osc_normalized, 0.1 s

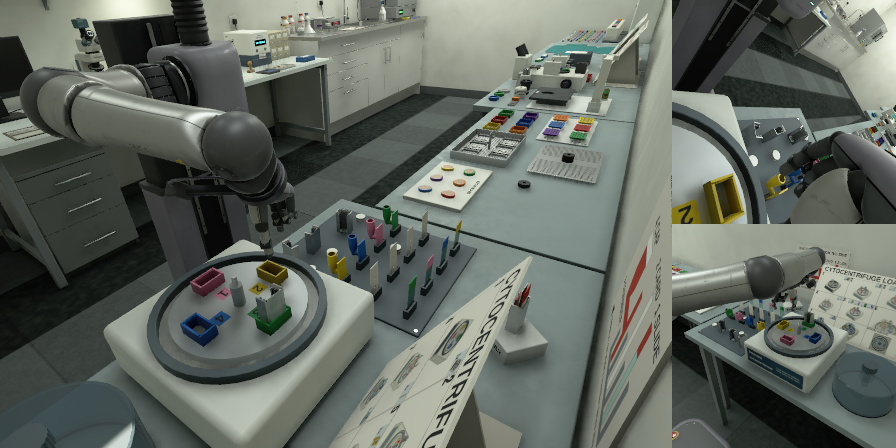R 487 -249 179, 0 0 -100, -48 88 0, 34, tips 12 7 104, 12 71 105, 5 37 62, -8 34 55. Base. Camera 854 -571 489, -52 67 -52, 81 59 -5

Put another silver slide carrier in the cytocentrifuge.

[-0.096, 0.117, -0.054, -0.007, 0.002, 0.187, 0.16, 0.000, 0.000, 0.000, 0.000, 0.000, 0.000, 0.000, 0.000, 0.000, 0.000, 0.000, 0.000, 0.000, 0.000, 0.000]
